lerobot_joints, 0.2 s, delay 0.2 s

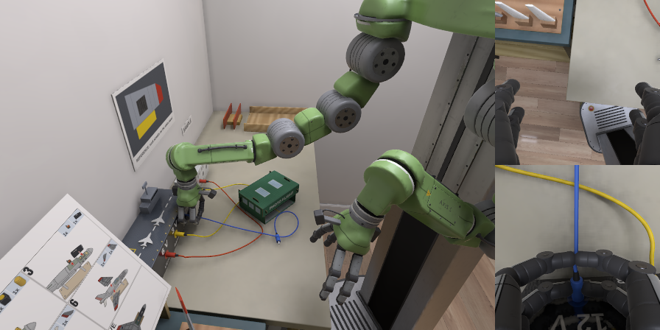R joints 3 28 25 39 37 -113 -32, 622 -231 31, 0 0 -100, 41 91 0, 0, tips 19 -8 130, 18 4 130, -18 11 129, -18 -12 130. L joints -10 -54 61 122 52 -137 134, 346 152 187, 34 -6 -94, -29 -96 -5, 126, tips 18 74 147, 18 -74 147, -18 -74 147, -18 74 147. Torso joints 740. Base. Camera 596 500 732, -18 -80 -57, -97 24 -3
{"right_j1.pos": 3.4, "right_j2.pos": 28.0, "right_j3.pos": 25.5, "right_j4.pos": 39.0, "right_j5.pos": 36.8, "right_j6.pos": -112.9, "right_j7.pos": -32.4, "right_grip.pos": 0, "right_thumb_x.pos": 18.6, "right_thumb_y.pos": -7.8, "right_thumb_z.pos": 130.0, "right_index_x.pos": 18.4, "right_index_y.pos": 3.8, "right_index_z.pos": 130.5, "right_middle_x.pos": -18.4, "right_middle_y.pos": 10.8, "right_middle_z.pos": 129.4, "right_ring_x.pos": -18.4, "right_ring_y.pos": -12.3, "right_ring_z.pos": 129.6, "left_j1.pos": -9.7, "left_j2.pos": -54.3, "left_j3.pos": 60.5, "left_j4.pos": 121.6, "left_j5.pos": 51.9, "left_j6.pos": -137.2, "left_j7.pos": 134.1, "left_grip.pos": 100, "left_thumb_x.pos": 18.4, "left_thumb_y.pos": 74.0, "left_thumb_z.pos": 146.6, "left_index_x.pos": 18.4, "left_index_y.pos": -74.1, "left_index_z.pos": 146.5, "left_middle_x.pos": -18.4, "left_middle_y.pos": -74.1, "left_middle_z.pos": 146.5, "left_ring_x.pos": -18.4, "left_ring_y.pos": 74.1, "left_ring_z.pos": 146.5, "t1.pos": 740.0, "forward.pos": 0.0, "left.pos": 0.0, "turn_left.pos": 0.0}

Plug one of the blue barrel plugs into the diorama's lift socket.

{"right_j1.pos": 3.4, "right_j2.pos": 28.5, "right_j3.pos": 25.1, "right_j4.pos": 38.6, "right_j5.pos": 36.6, "right_j6.pos": -112.5, "right_j7.pos": -32.6, "right_grip.pos": 21, "right_thumb_x.pos": 18.5, "right_thumb_y.pos": -21.1, "right_thumb_z.pos": 130.6, "right_index_x.pos": 18.4, "right_index_y.pos": 22.3, "right_index_z.pos": 130.5, "right_middle_x.pos": -18.4, "right_middle_y.pos": 21.5, "right_middle_z.pos": 130.6, "right_ring_x.pos": -18.4, "right_ring_y.pos": -21.5, "right_ring_z.pos": 131.0, "left_j1.pos": -9.7, "left_j2.pos": -54.2, "left_j3.pos": 60.6, "left_j4.pos": 121.5, "left_j5.pos": 51.9, "left_j6.pos": -137.2, "left_j7.pos": 134.1, "left_grip.pos": 100, "left_thumb_x.pos": 18.4, "left_thumb_y.pos": 74.0, "left_thumb_z.pos": 146.6, "left_index_x.pos": 18.4, "left_index_y.pos": -74.1, "left_index_z.pos": 146.5, "left_middle_x.pos": -18.4, "left_middle_y.pos": -74.1, "left_middle_z.pos": 146.5, "left_ring_x.pos": -18.4, "left_ring_y.pos": 74.1, "left_ring_z.pos": 146.5, "t1.pos": 739.9, "forward.pos": -0.3, "left.pos": 0.0, "turn_left.pos": 0.0}
